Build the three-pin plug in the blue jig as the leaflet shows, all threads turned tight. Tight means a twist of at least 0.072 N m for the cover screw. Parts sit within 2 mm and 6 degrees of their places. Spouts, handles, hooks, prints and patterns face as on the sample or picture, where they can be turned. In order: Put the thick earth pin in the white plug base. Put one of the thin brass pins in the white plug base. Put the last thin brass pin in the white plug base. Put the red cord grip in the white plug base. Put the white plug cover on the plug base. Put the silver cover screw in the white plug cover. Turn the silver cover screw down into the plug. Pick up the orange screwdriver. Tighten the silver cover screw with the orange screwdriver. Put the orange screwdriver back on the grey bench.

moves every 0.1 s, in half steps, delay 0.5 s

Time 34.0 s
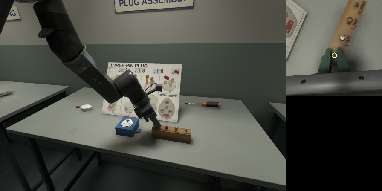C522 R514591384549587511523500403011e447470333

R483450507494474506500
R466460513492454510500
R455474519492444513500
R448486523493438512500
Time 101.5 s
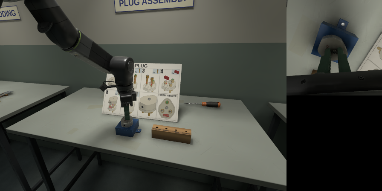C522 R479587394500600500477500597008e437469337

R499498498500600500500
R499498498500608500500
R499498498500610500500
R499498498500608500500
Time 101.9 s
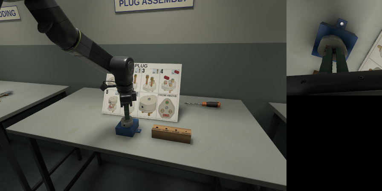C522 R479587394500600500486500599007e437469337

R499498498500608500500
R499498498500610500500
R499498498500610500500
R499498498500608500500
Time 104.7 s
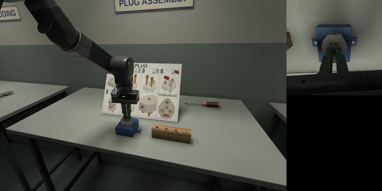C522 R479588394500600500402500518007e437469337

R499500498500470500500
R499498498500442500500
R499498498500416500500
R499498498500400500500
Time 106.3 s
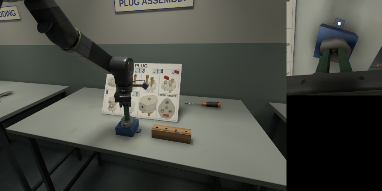C522 R479588394500600500532500405016e437469337

R499500498500392500500
R499498498499392498500
R499498498499390498500
R499498498500390500500
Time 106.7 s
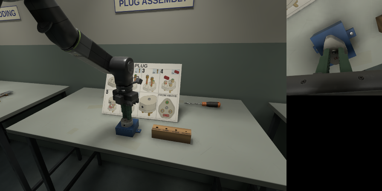C522 R479588394500600500587500451016e437469337

R499498498500390500500
R499498498500392500500
R499498498500392500500
R499498498500394500500
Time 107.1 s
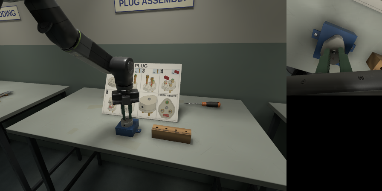C522 R479588394500600500591500542016e437469337

R499500498500408500500
R499500498500428500500
R499498498500460500500
R499498498500486500500
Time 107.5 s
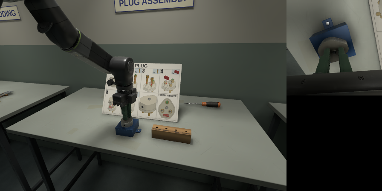C522 R479588394500600500530500595016e437469337

hold
R499498498500502500484
R499498498
R499498498502500499500
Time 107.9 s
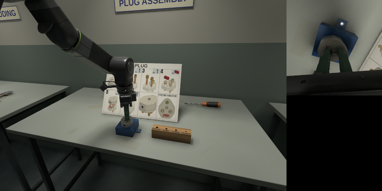C522 R479588394500600500477500597016e437469337

hold
hold
hold
R499498498500504500500
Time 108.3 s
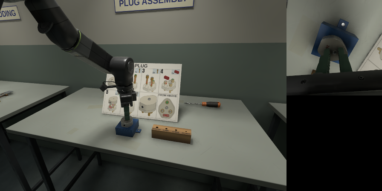C522 R479588394500600500477500597016e437469337

R499498498500530500500
R499498498500558500500
R499498498500582500500
R499498498500600500500
R499498498500608500500
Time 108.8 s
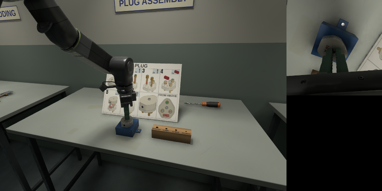C522 R479588394500600500476500597007e437469337

R499498498500610500500
R499498498500610500500
R499498498500608500500
R499498498500608500500
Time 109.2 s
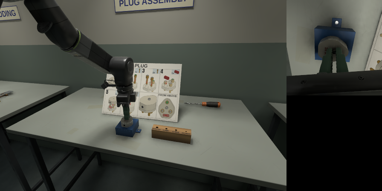C522 R479588394500600500517500599007e437469337

R499498498500610500500
R501498497500610500500
R501498497500608500500
R498500497500608500500
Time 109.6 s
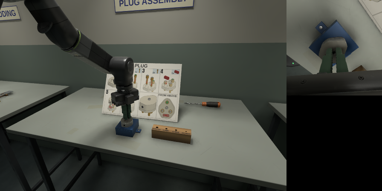C522 R479588394500600500589500545007e437469337

R498500497500610500500
R498498497500610500500
R499498498500610500500
R499500498500608500500
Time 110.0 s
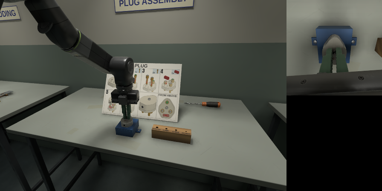C522 R479588394500600500597500474007e437469337

R499500498500608500500
R499498498500610500500
R499498498500610500500
R499498498500608500500
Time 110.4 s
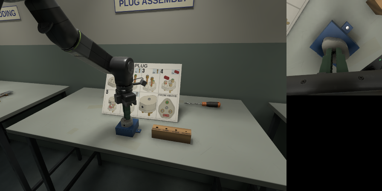C522 R479588394500600500536500407007e437469337

R499498498502608499500
R499498498502610499500
R499498498500606500500
R499498498500592500500
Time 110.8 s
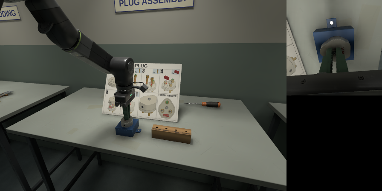C522 R479588394500600500464500407007e437469337

R499498498500572500500
R499498498500540500500
hold
R499498498500502500500
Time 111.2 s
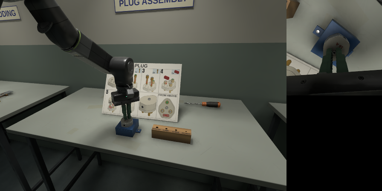C522 R479588394500600501407500464007e437469337

hold
R499498498500500500510
R499498498500500500509
hold
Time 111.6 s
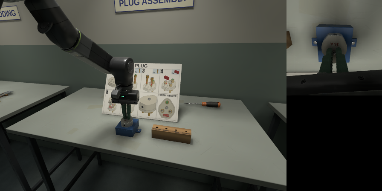C522 R479588394500600500401500516007e437469337

hold
R499498498500494500500
R499500498500470500500
R499500498500442500500
R499498498500418500500
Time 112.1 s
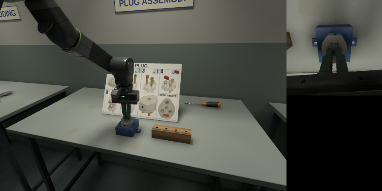C522 R479588394500600500401500517007e437469337

R499498498500400500500
R499498498500392500500
R499498498500390500500
R499498498500392500500
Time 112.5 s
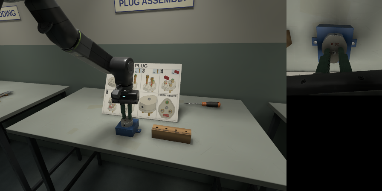C522 R479588394500600500400500507016e437469337

R499498498500392500500
R499500498500390500500
R499500498500390500500
R499498498500392500500
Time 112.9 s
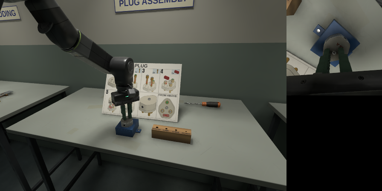C522 R479588394500600500420500440016e437469337

R499498498500392500500
R499498498500390500500
R499498498500390500500
R499498498500392500500
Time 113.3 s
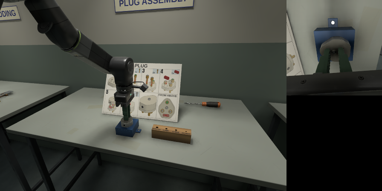C522 R479588394500600500502500400016e437469337

R499498498500392500500
R499498498500390500500
R499500498500390500500
R499500498500392500500
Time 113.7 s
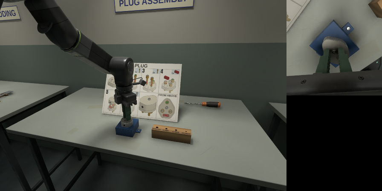C522 R479588394500600500575500434016e437469337

R499498498500392500500
R499498498500390500500
R499498498500390500500
R499498498502392499500
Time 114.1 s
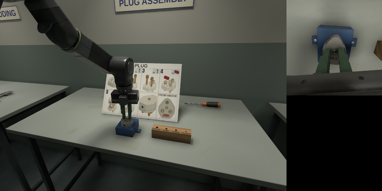C522 R478588394500600500600500501016e437469337

R499498498502394499500
R499498498500408500500
R499500498500428500500
R501500497500460500500
